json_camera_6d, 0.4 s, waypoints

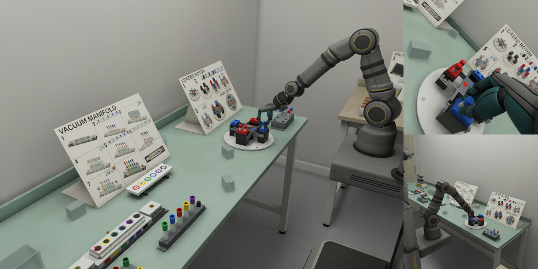R 279 -44 1527, -6 90 43, -85 -27 45, 5, tips 13 30 104, 20 49 106, 5 46 105. Base. Camera 1523, -1 -90 -43
{"arm": {"position": [0.279, -0.044, 1.527], "rotation": [-0.521, 0.337, -0.784, -0.851, -0.271, 0.449], "gripper": 0.005, "thumb": [0.013, 0.030, 0.104], "index": [0.020, 0.049, 0.106], "middle": [0.005, 0.046, 0.105]}, "base": [0.000, 0.000, 0.000]}

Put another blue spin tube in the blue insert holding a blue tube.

{"arm": {"position": [0.278, -0.040, 1.529], "rotation": [-0.521, 0.336, -0.785, -0.851, -0.271, 0.449], "gripper": 0.000, "thumb": [0.014, 0.034, 0.103], "index": [0.019, 0.045, 0.105], "middle": [0.005, 0.046, 0.105]}, "base": [0.000, 0.000, 0.000]}
